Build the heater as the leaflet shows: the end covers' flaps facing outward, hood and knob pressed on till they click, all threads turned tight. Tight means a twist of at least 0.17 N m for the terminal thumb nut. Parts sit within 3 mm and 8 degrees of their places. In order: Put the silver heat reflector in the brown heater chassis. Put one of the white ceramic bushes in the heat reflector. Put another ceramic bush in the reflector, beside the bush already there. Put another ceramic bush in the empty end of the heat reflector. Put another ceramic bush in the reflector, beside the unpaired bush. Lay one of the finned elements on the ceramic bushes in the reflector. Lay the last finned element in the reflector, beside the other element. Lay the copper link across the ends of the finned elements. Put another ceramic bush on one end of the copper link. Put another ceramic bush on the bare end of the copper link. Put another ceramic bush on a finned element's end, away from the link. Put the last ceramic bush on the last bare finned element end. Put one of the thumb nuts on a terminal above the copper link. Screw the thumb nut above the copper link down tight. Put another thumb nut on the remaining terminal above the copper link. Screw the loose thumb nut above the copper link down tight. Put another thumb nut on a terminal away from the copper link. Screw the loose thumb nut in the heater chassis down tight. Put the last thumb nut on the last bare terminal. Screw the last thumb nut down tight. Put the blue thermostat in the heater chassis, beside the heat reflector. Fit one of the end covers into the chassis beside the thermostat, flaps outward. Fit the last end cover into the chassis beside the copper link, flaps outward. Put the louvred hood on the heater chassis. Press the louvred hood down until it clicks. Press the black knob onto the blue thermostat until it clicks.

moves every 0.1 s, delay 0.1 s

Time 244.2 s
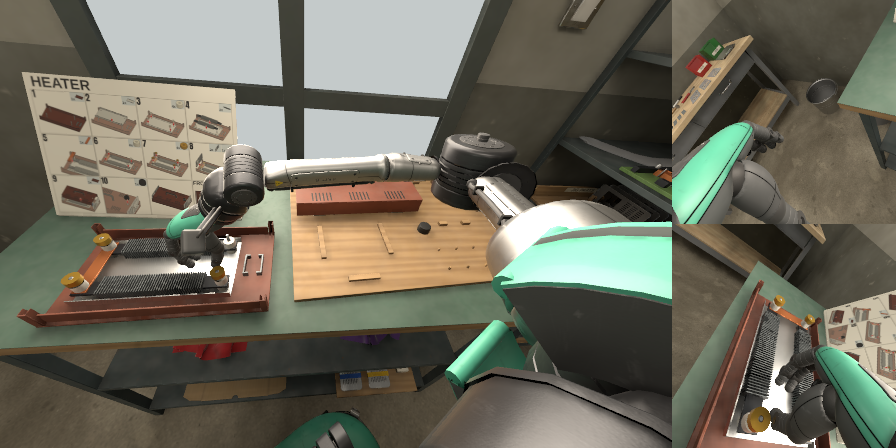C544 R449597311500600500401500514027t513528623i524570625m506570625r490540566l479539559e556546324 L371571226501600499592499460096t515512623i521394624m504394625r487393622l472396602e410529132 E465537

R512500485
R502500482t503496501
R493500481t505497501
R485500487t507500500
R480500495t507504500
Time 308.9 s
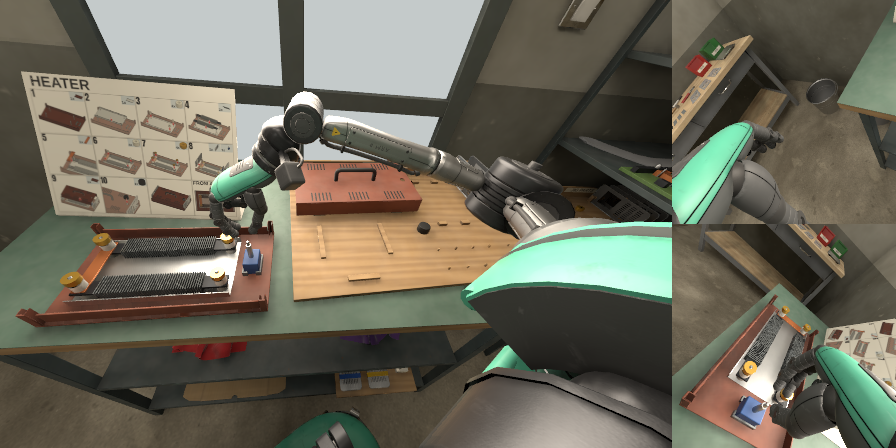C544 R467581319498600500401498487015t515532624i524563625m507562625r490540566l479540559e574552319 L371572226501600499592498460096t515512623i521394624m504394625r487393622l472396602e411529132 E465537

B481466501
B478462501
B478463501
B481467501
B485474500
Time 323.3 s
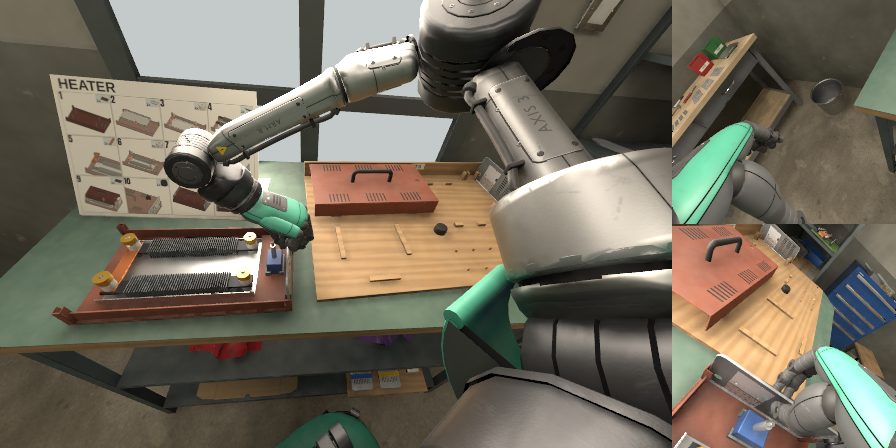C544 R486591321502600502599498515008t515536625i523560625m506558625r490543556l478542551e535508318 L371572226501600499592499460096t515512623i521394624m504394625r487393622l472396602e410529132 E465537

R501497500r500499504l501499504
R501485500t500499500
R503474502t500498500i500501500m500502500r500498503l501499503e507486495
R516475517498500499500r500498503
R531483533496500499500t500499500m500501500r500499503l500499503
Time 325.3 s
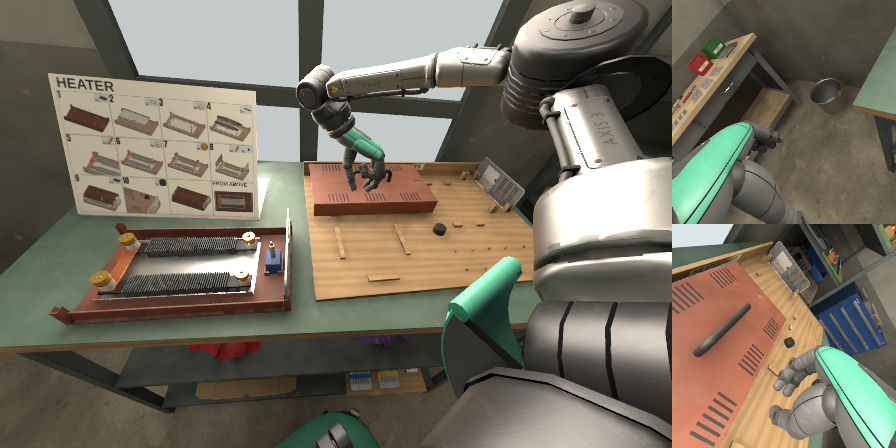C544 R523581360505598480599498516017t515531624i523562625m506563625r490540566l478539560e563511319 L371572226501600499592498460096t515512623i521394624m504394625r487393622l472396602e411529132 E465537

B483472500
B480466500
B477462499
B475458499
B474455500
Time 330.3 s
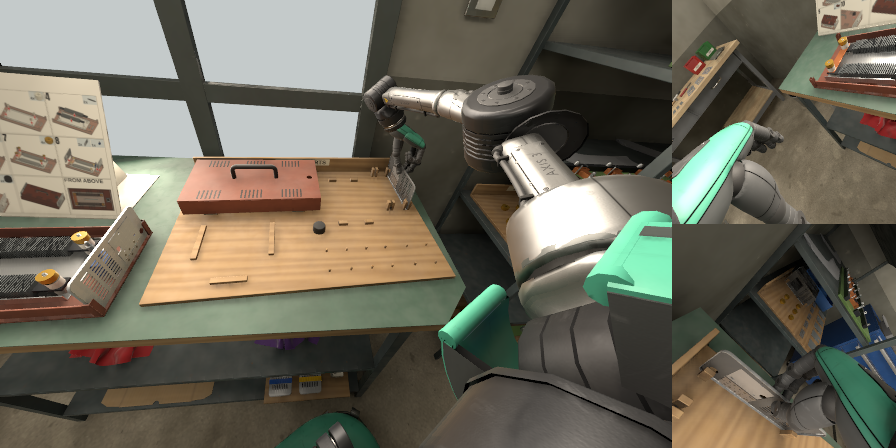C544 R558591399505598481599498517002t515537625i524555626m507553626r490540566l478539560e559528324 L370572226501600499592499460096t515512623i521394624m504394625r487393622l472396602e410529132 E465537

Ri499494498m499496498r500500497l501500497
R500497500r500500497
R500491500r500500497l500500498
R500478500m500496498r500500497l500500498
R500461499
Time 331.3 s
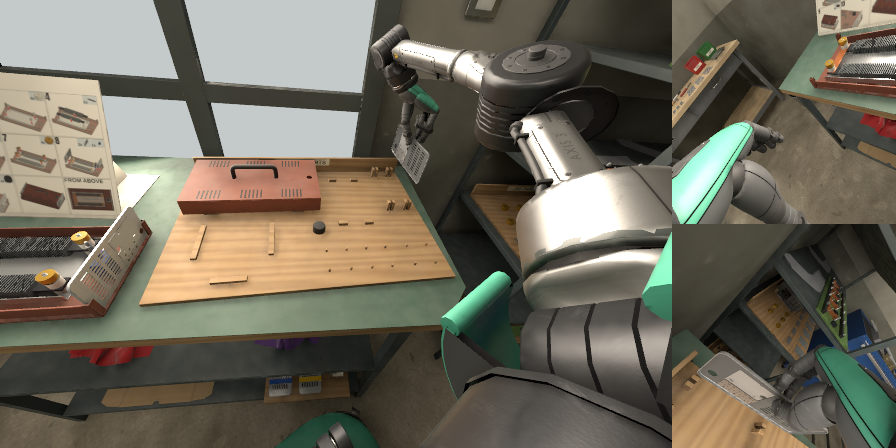C544 R558566399505598481599498517001t515539624i524555626m506554625r490541558l479541553e559519322 L370572226501600499592499460096t515512623i521394624m504394625r487393622l472396602e410529132 E465537

R500479499
hold
Rr499501499
hold
hold
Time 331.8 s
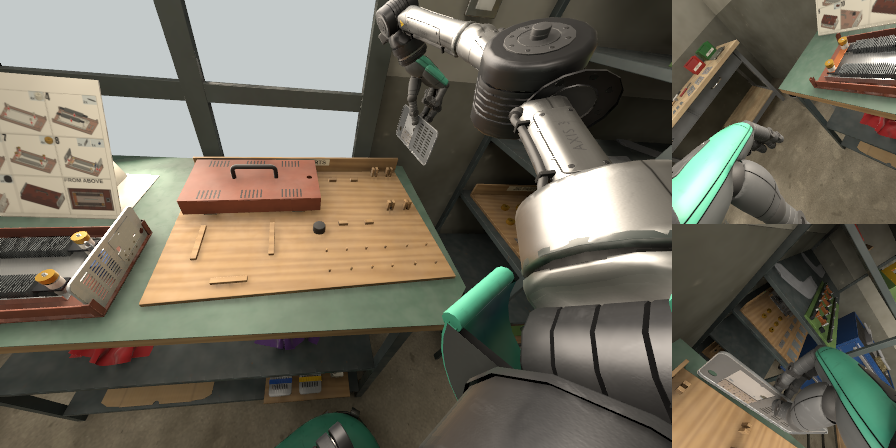C544 R558555399505598481599498517001t515539624i524555626m506554625r490542556l478542551e556515322 L370572226501600499592499460096t515512623i521394624m504394625r487393622l472396602e410529132 E465537

hold
B502504500
B506510500
B511518500
B515526500
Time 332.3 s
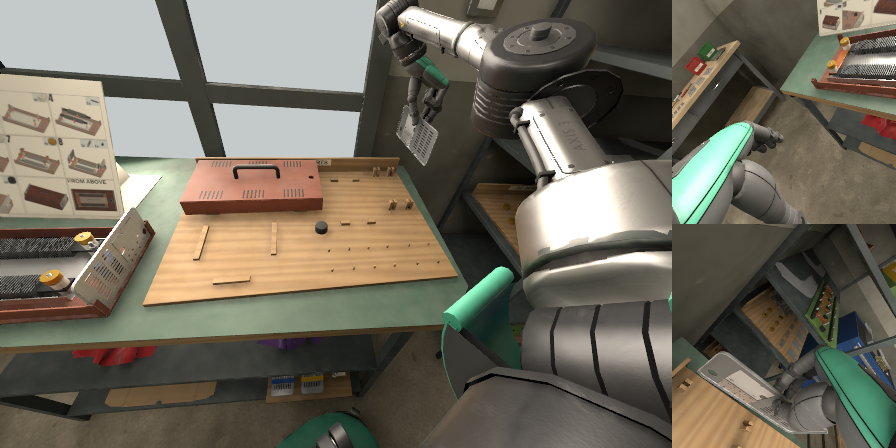C544 R558555399505598481599498517001t515539624i524555626m506554625r490542556l478542551e556515322 L370571226500600499592499460096t515512623i521394624m504394625r487393622l472396602e410529132 E465537

B519533500
B522539500
B526545500
B529550500
B532555500
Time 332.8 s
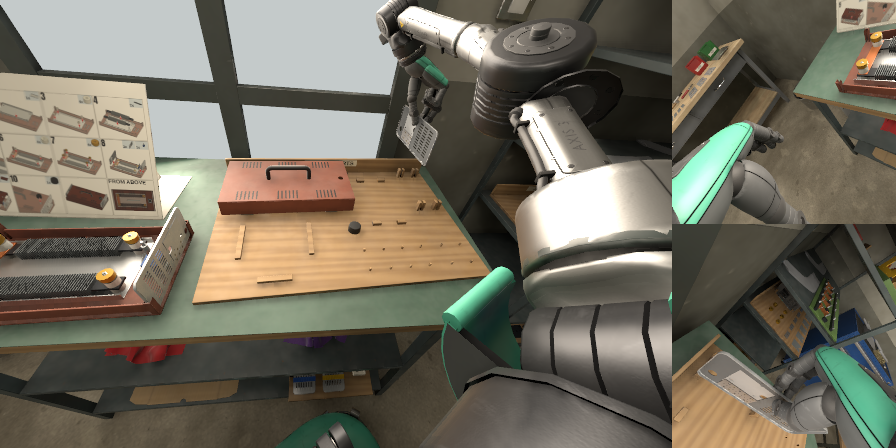C544 R558555399505598481599498517001t515539624i524555626m506554625r490542556l478542551e555515322 L370571226501600499592499460096t515512623i521394624m504394625r487393622l472396602e410529132 E465537

B533559500
B535561500
B536562500
B536563500
B536563500
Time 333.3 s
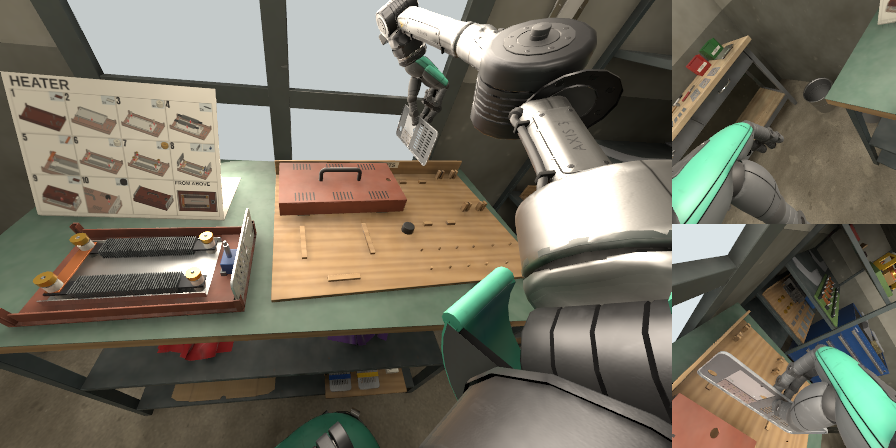C544 R558555399505598481599498517001t515539624i524555626m506554625r490542556l478542551e556515322 L370572226501600499592499460096t515512623i521394624m504394625r487393622l472396602e410529132 E465537

B536562500
B534559500
B532556500
B530551500
B527546500
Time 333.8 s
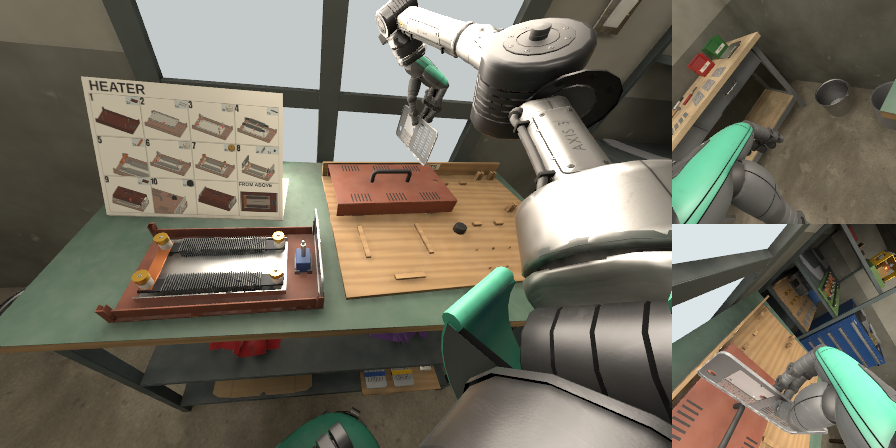C544 R558555399505598481599498517001t515539624i524555626m506554625r490542556l478542551e559515322 L371572226501600499592498460096t515512623i521394624m504394625r487393622l472396602e414529133 E465537

B523541500
B520535500
B516528500
B511520500
B507512500
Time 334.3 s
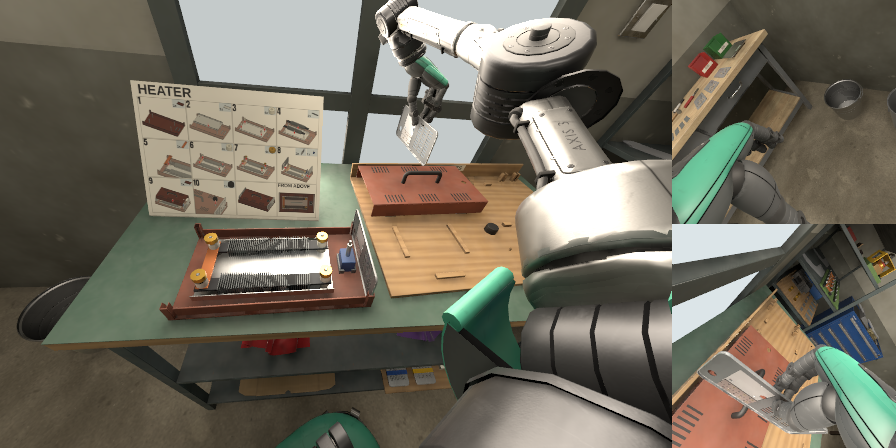C544 R558555399506598481599498517001t515539624i524555626m506554625r490542556l478542551e558515322 L371572226501600499592498460096t515512623i521394624m504394625r487393622l472396602e412529132 E465537

hold
Ri498493498m500497499r500501500
hold
hold
hold
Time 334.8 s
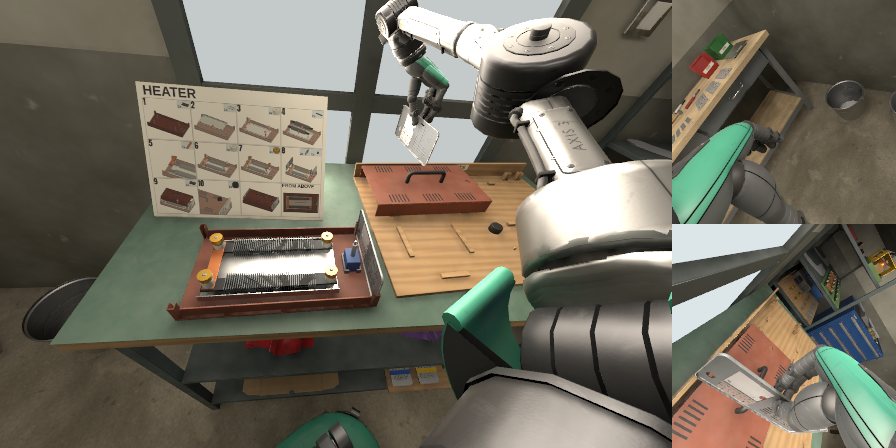C544 R558555399505598481599498517001t515539624i523554626m506554626r490543556l478542551e555515322 L370572226501600499592499460096t515512623i521394624m504394625r487393622l472396602e410529132 E465537

hold
hold
hold
R488494484500498500500
R475489469500496500500
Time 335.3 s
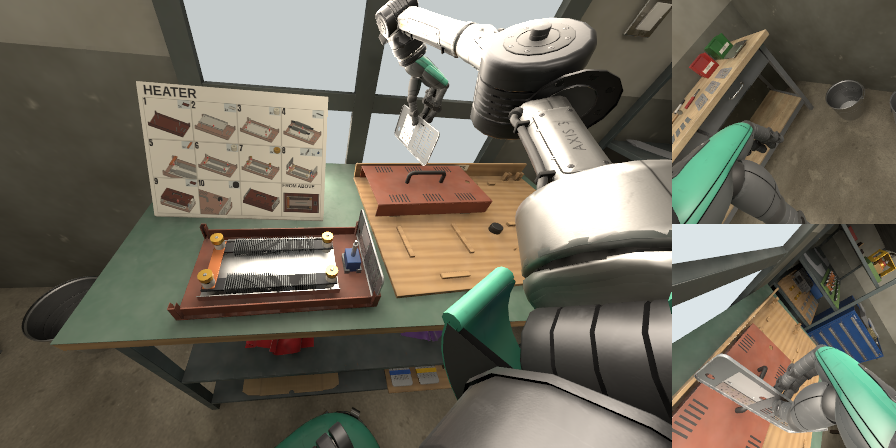C544 R558555398505598481599498517001t514539624i523554626m506554626r490543556l478542551e556515322 L370572226501600498592499460096t515512623i521394624m504394625r487393622l472396602e410529132 E465537

R466488457501492500500e536481485
R462494451500488500500e530480483
R458498447500482501500e526482484
R456500447499477501500e521489487
R454499447499472501500e516493490
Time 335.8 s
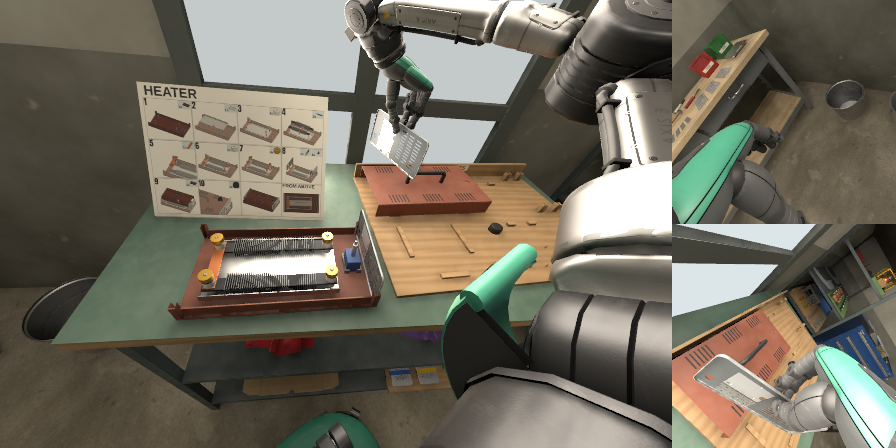C544 R539552375509598485592497539001t514539624i523554626m506554626r490543556l478542551e572507315 L370572226501600499592499460096t515512623i521394624m504394625r487393622l472396602e410529132 E465537

R453499447500467500500e511495492
R451498448500462500500e507494493
R450499449500458501500e504494495
R449499452500454501500e502494496
R449499454501451501500e500494497
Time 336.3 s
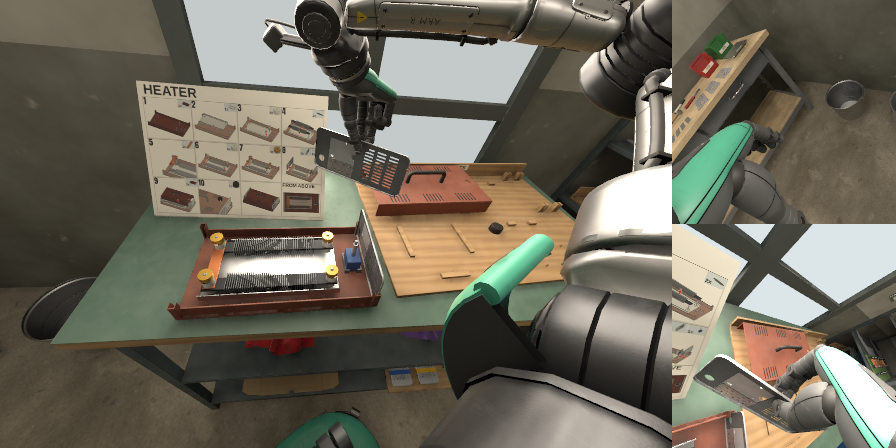C544 R514552348517598495549496587001t514539624i523554626m506554626r490543556l478542551e577503311 L370572226501600499592499460096t515512623i521394624m504394625r487393622l472396602e410529132 E465537

R448500458501449501500e499501501
R448500463501449501500e499506504
R448502467500449501500
R447502470501448501500
R446503473501448501500
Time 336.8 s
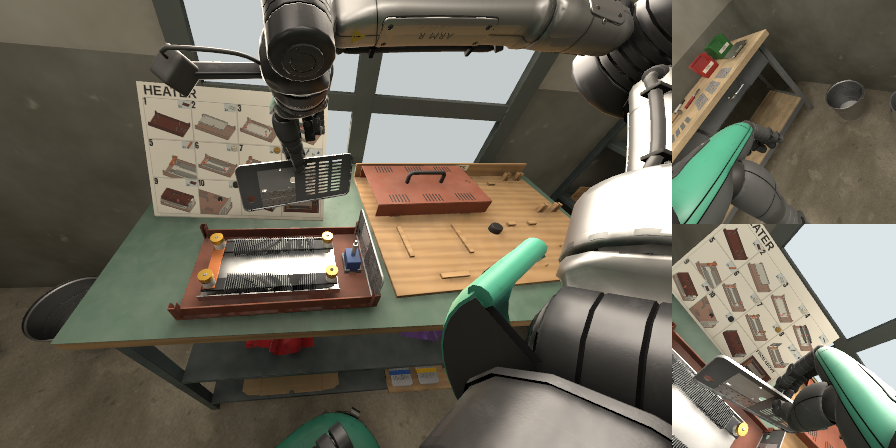C544 R487553329514598511462495592001t514539624i523554626m506554626r490543556l478542551e576503311 L371572226501600499592499460096t515512623i521394624m504394625r487393622l472396602e410529132 E465537

R444506475501448501500e489504507
R441510479501450502500e481505510
R438515482501452502500e472507513
R439523485501458502500e463509514
R443533488500465502500e458511513
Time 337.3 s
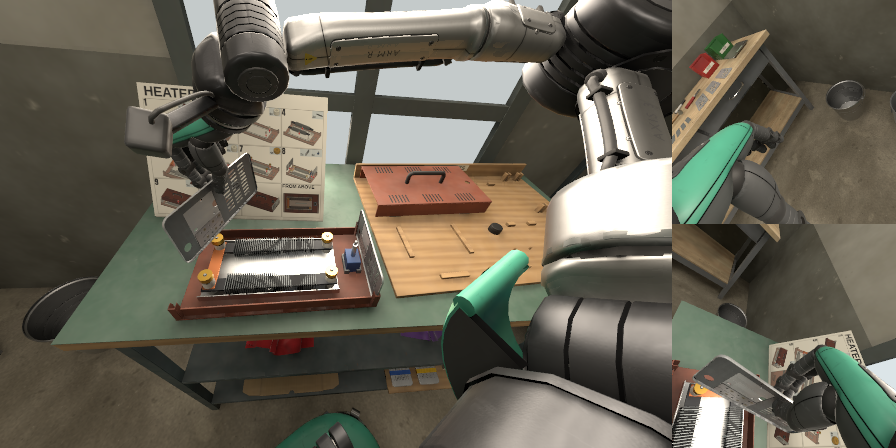C544 R460558319501598519407494536001t514539624i523554626m506554626r490543556l478542551e566505316 L370572226501600499592499460096t515512623i521394624m504394625r487393622l472396602e410529132 E465537

R454541491500475502500e461514511
R469548495500484502500e469517509
R484540497500492502500e482514506
R494523499
R498508500
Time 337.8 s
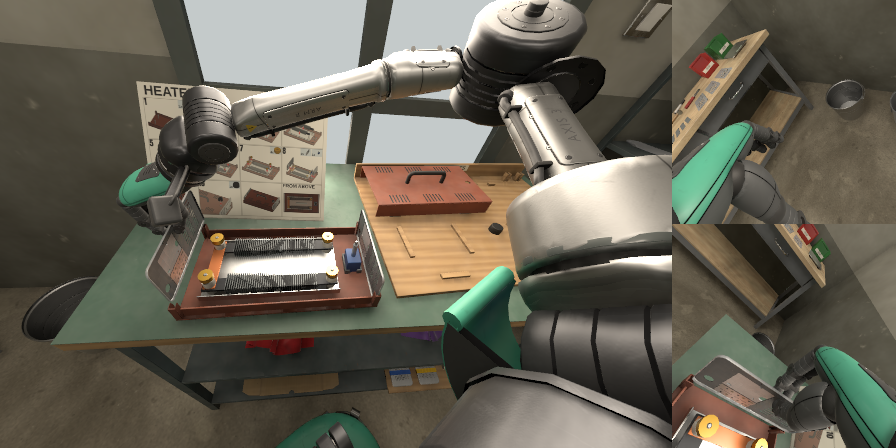C544 R439579314493598518400493496001t514539624i523554626m506554626r490543556l478542551e548511321 L371572226501600498592499460096t515512623i521394624m504394625r487393622l472396602e410529132 E465537

hold
hold
hold
R499500500
R498501499
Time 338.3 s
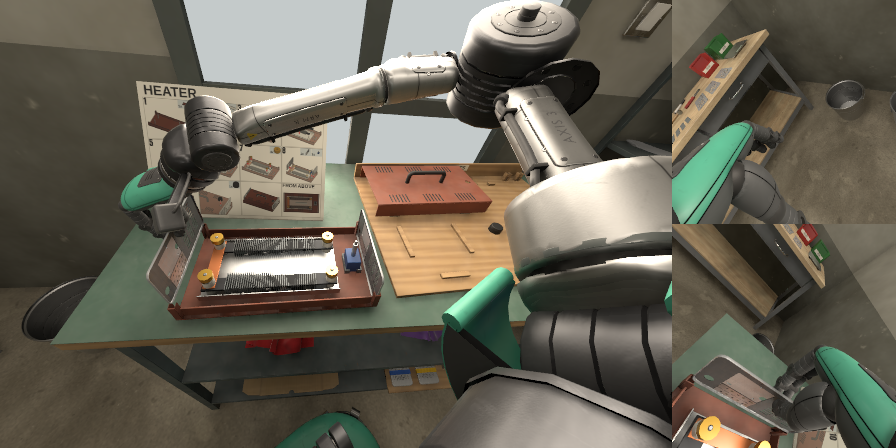C544 R439581314492598518400492496001t514539624i523554626m506554626r490543556l478542551e548512321 L370572226501600499592499460096t515512623i521394624m504394625r487393622l472396602e410529132 E465537

R498503499
R499503499
R500503500
R500504500
R500505500t503509497i499494497m500495498
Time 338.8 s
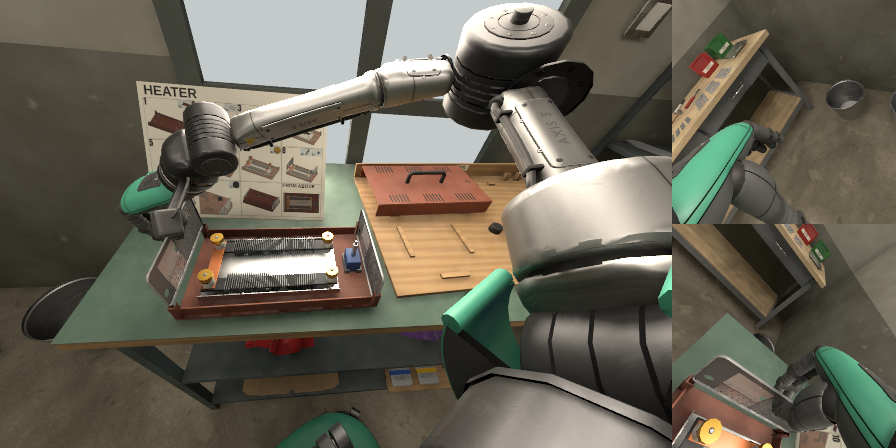C544 R438582314492598518400492496001t514539624i523554626m506554626r490543556l478542551e547513321 L370572226501600499592499460096t515512623i521394624m504394625r487393622l472396602e410529132 E465537

R500505499
hold
hold
hold
R502506500500499501500
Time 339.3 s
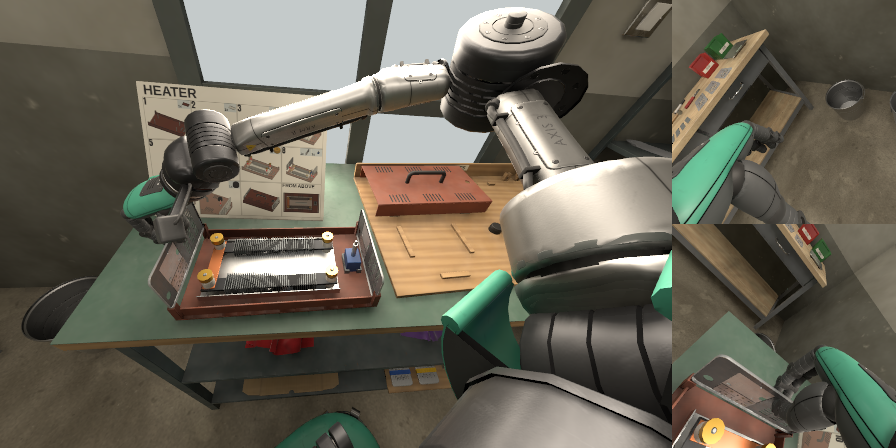C544 R438584314492598518400492496001t515538624i523554625m507554626r490543556l478542551e546514322 L370572226501600499592499460096t515512623i521394624m504394625r487393622l472396602e410529132 E465537

R502513500500499502500
R503517500500500502500
R502515500500500502500t502507498i499496499m499497499
R501511500t501503499i500499499m500499499
R500506499t500499500i500501500m500501500
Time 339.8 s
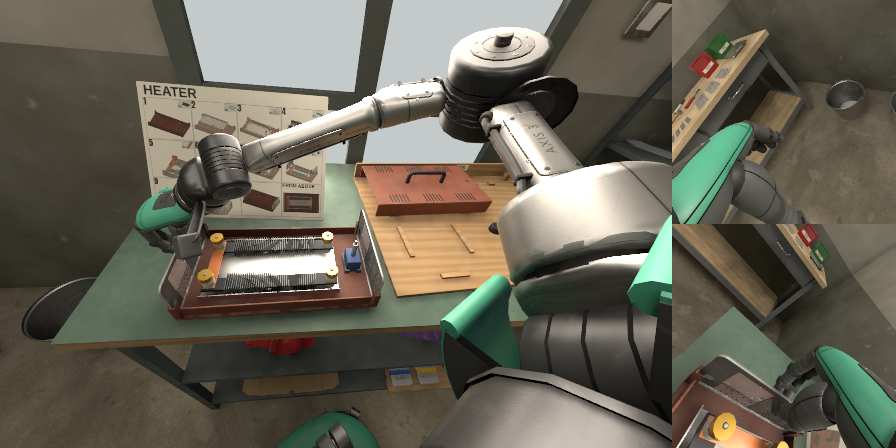C544 R439591314489598518401490495001t515538624i523554626m506554626r490543556l478542551e547518323 L371572226501600499592499460096t515512623i521394624m504394625r487393622l472396602e410529132 E465537

Rt500499500i500501500
Rt500498500i500502500m500502500
Rt500498500i500503500m500503500
Rt501494500i500506500m500507500r500499501l500499501
Rt501496500r500499502l500498504
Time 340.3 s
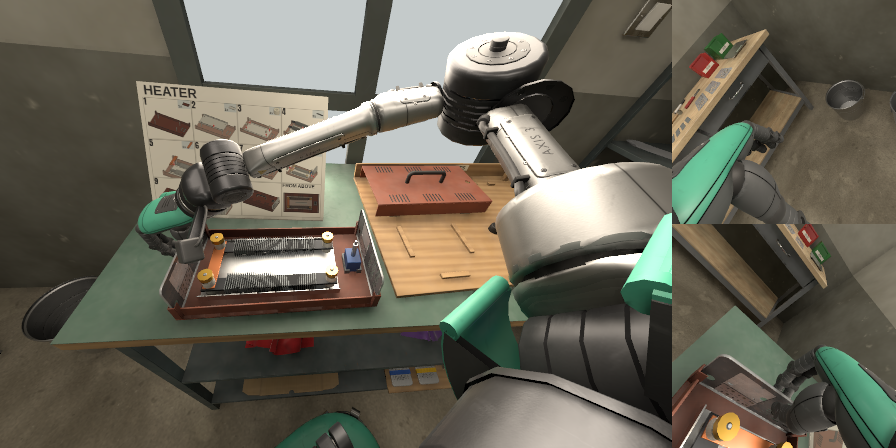C544 R439592314489598518401489495007t514535624i523557625m507557626r490543556l478542551e547519323 L370572226501600499592499460096t515512623i521394624m504394625r487393622l472396602e410529132 E465537

Rr500498506l500499503
R501497501r500499504l501498504
R501485501r500497504l501499504
R503472502t500498500i500502500m500502500r500498503l501499504
R516467509499502500500t500494500i500506500m500505500r500499503
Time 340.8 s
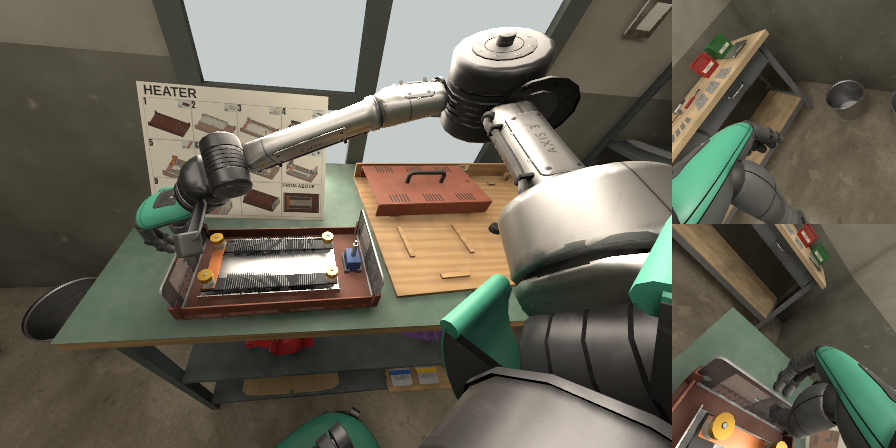C544 R439588314489598518401489495015t515532624i523561625m507562626r490540562l478539557e548518323 L371572226501600499592499460096t515512623i521394624m504394625r487393622l472396602e410529132 E465537

R532469518499504500500e540490494
R546479526499506501500t500496500l500500501e551496491
R554490531498509500500r500501501e556506489
R557497534497513500500r500501501
R558499534497516500500r500501501
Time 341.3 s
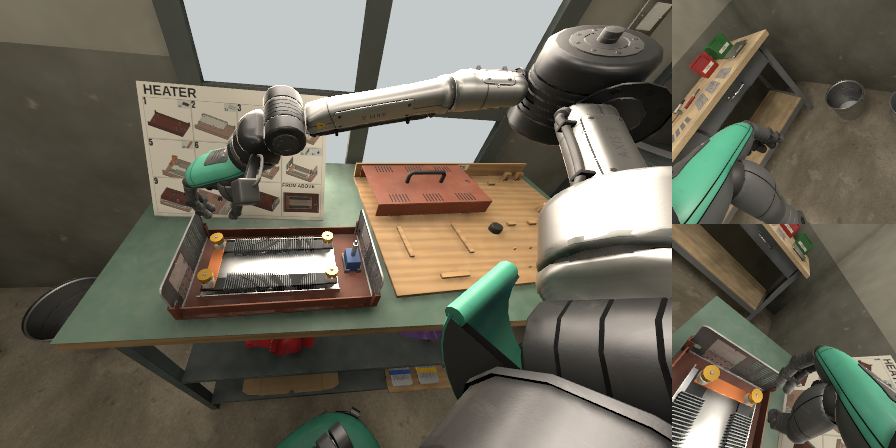C544 R459577326490598517401488507026t515526624i523567625m507567626r490540565l478539559e568515319 L370572226501600499592499460096t515512623i521394624m504394625r487393622l472396602e410529132 E465537

R558501534497519499500r500500501
R558501534497521499500r500500501
R558501534497522500500
R558500534496523500500
R558500534496524499500
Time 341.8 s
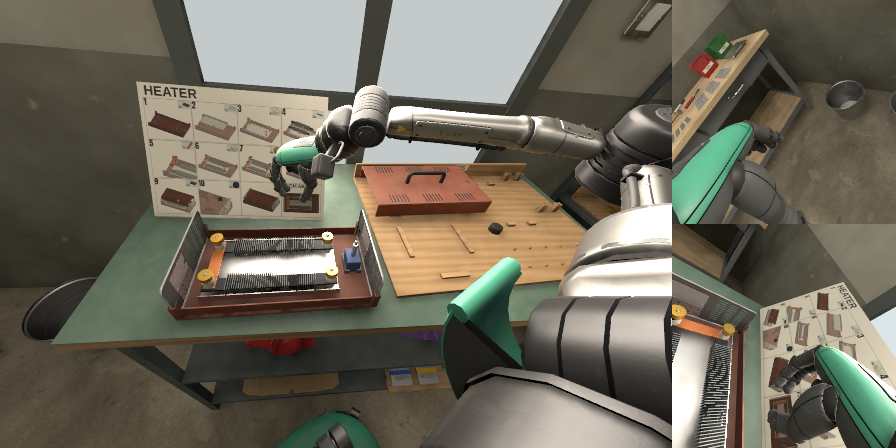C544 R486577342493599515408488537026t515526624i523567625m507567626r490540566l478539559e595528308 L370572226501600499592499460096t515512623i521394624m504394625r487393622l472396602e410529132 E465537

R558500535496525499500
R558501535496526500500
R559501535496526500500e514519479
R559501535496525500500e511517483
R559500535496524500500e507515487
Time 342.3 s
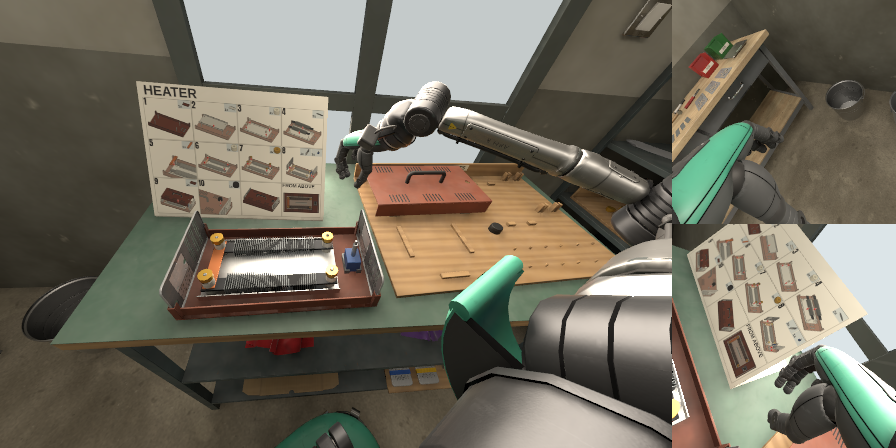C544 R516577359498600509433492574026t515526624i523567625m507567626r490540566l478539559e607539295 L370572226501600499592499460096t515512623i521394624m504394625r487393622l472396602e410529132 E465537

R559500535496522499500
R559500535497521499500
R559501535497519499500
R559500535498517500500
R559500534498515500500e499501501
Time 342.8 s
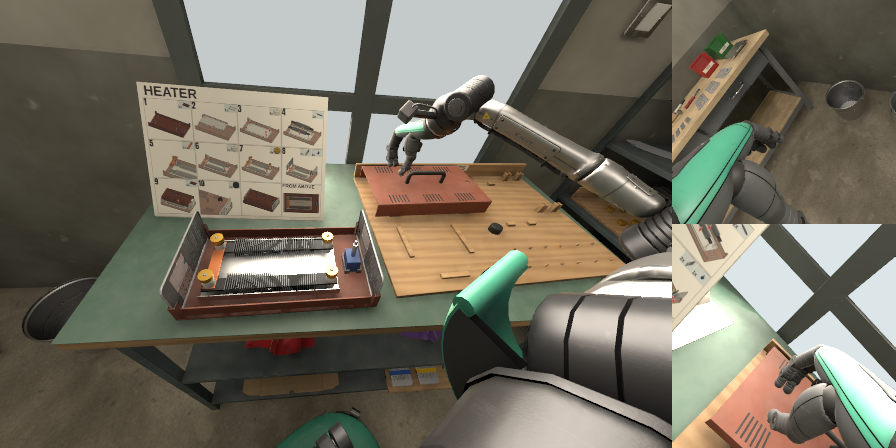C544 R549577379500600502469498595026t515526624i523567625m507567626r490540566l478539559e610543290 L370572226501600499592499460096t515512623i521394624m504394625r487393622l472396602e410529132 E465537

R557501533499512499500e498501503
R551506530499508499500
R541511524500505499500
R524508514
hold
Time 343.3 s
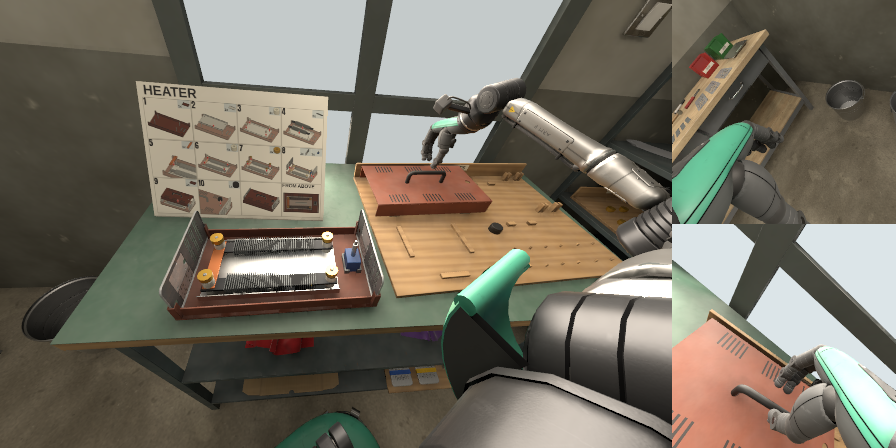C544 R573579393500600500484500599026t515526624i523567625m507567626r490540566l478539559e609542291 L370572226501600499592499460096t515512623i521394624m504394625r487393622l472396602e410529132 E465537

hold
R500499500
R501501500
R501507500
R500514499
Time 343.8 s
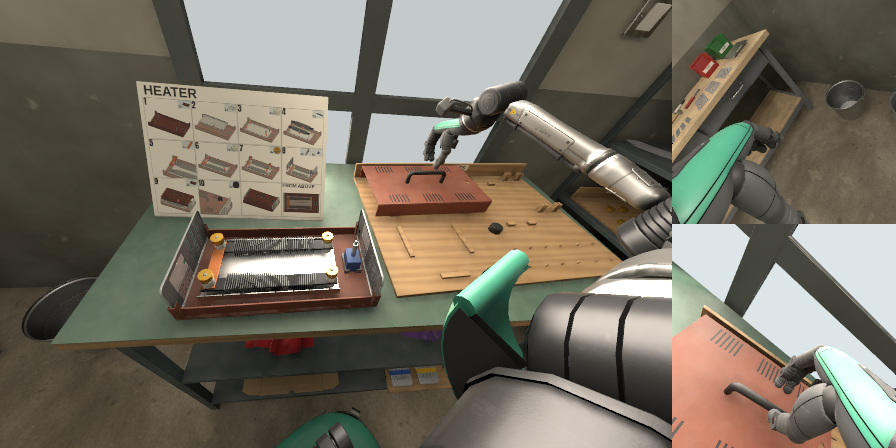C544 R575580394500600501484499599026t515526624i523567625m507567626r490540566l478539559e609542291 L370572226501600499592499460096t515512623i521394624m504394625r487393622l472396602e410529132 E465537

R500517499
R500517500499500500500t500503500i500497500m500496500
R500513500t500505500i500495500m500494500
R500508500t500505500m500494500
R500503500t500505500i500495500m500494499
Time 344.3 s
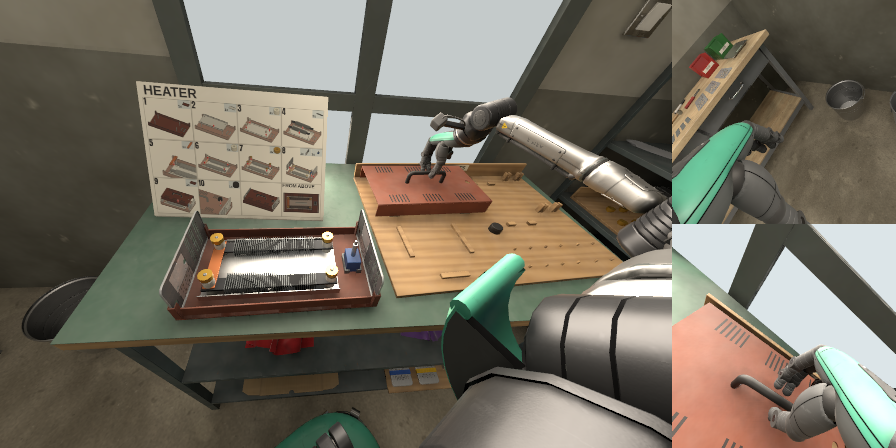C544 R575588394501600500484500599019t515529624i523564626m507563626r490540566l478539559e609542291 L370572226501600499592499460096t515512623i521394624m504394625r487393622l472396602e410529132 E465537

R500501500t500504500i500495500m500494499
Rt500504500i500495500m500494500
Rt500504500i500494500m499500500
Ri500494500
Rt500506498i500497499m499496498
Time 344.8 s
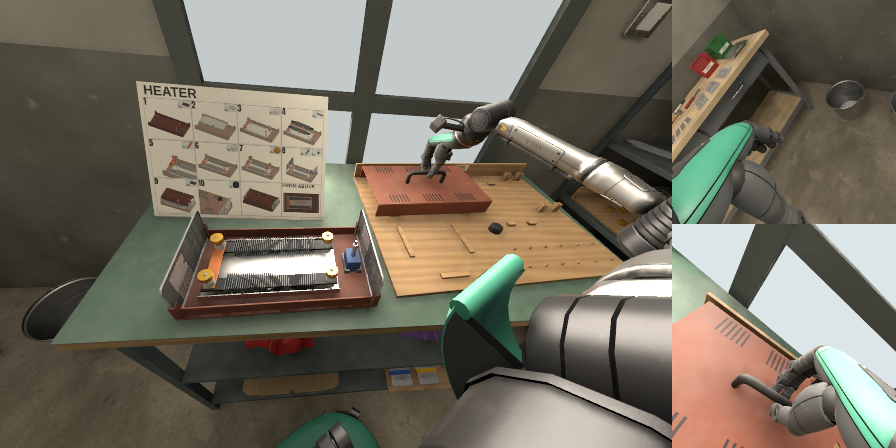C544 R575588394501600500484500599009t515534625i524558626m506559626r490540566l478539559e609542291 L370572226501600499592499460096t515512623i521394624m504394625r487393622l472396602e410529132 E465537

R500499500t501516494i498493496m500489496r500501498l501501498
R500494500t503525489i497487494m500485494r500500497
R500485499t503527488i497486494m499486493l501501497
R497463496t503527488m498486493r500500497
R493443490i498486494r500500497l500500498
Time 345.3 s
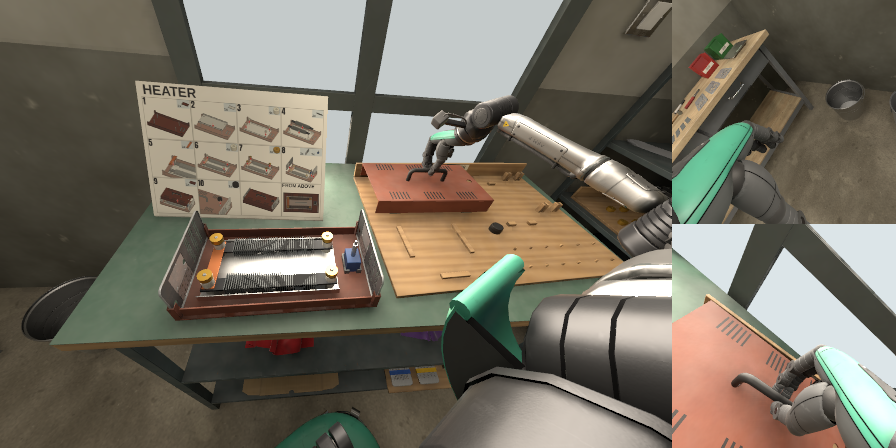C544 R576585394501600499484501599006t516536624i523557625m507557626r490540563l479540557e609542290 L370572226501600498592499460096t515512623i521394624m504394625r487393622l472396602e410529132 E465537

R486433480l500500498
R481436471m500486493r500500497l500500498e500501499
R475445462
R470453456r500501497l500501498
R466463450
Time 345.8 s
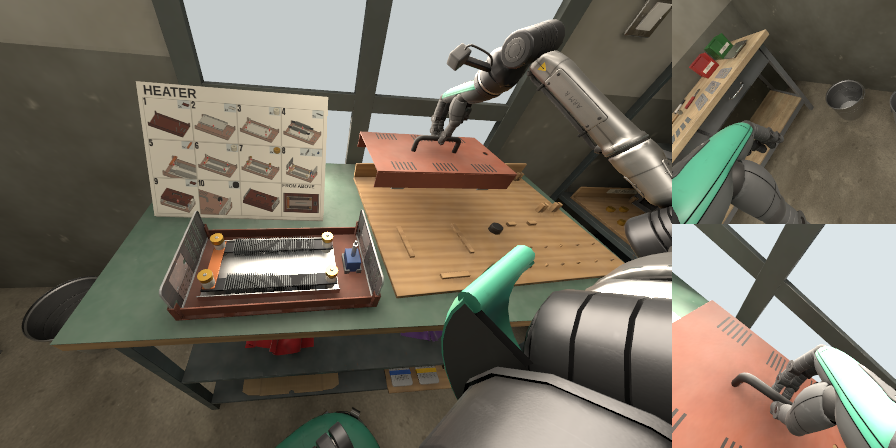C544 R566556380500600500484500599006t516536624i524557625m506557626r490540559l479540554e610542290 L370572226501600498592499460096t515512623i521394624m504394625r487393622l472396602e410529132 E465537

R463469447
R460476446499501500500r500501498l500501498e499500502
R457481446e498497506
R454486448e495490510
R452490450499500499500r499501499e493483514
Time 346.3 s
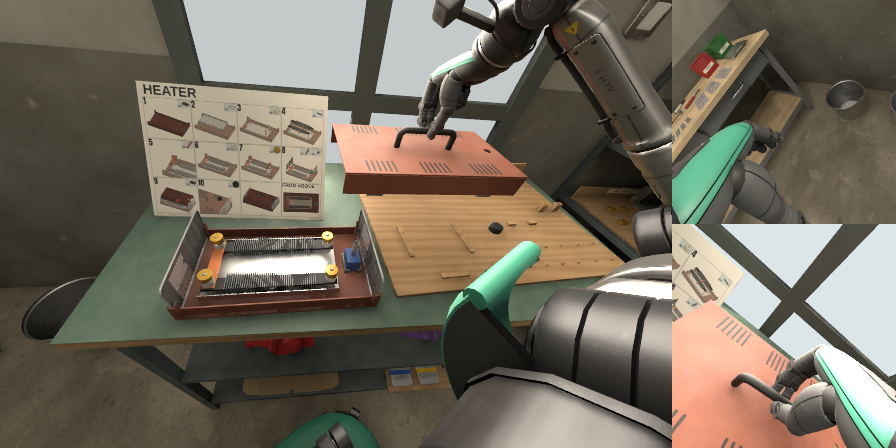C544 R546543353500600501486499599006t516536624i524557625m506557626r490542556l478542551e610542289 L371571226501600498592499460096t515512623i521394624m504394625r487393622l472396602e410529132 E465537

R449492452e488476519
R446496455499501500500
R442499460
R439502465
R437507471e458453529
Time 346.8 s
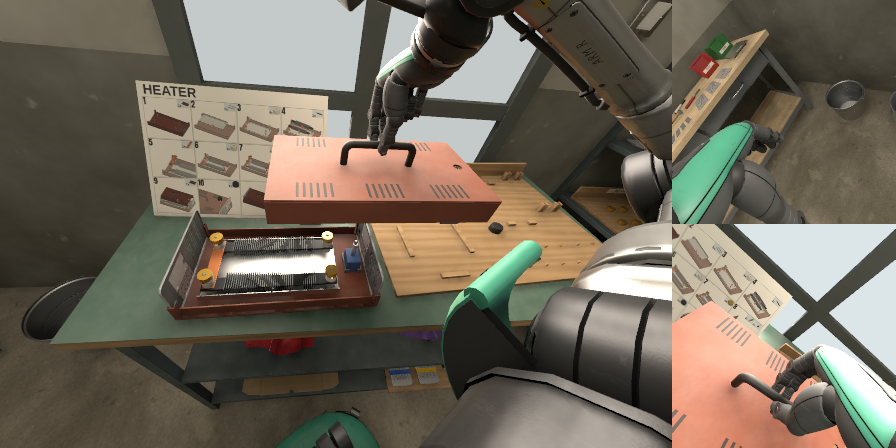C544 R519542330501600500487500599006t516536624i524557625m506557626r490542556l478542551e603529300 L371571226501600498592499460096t515512623i521394624m504394625r487393622l472396602e410529132 E465537

R436511477499501501500e451455527
R437520484e445462524
R441531488
R456540493
R473544496
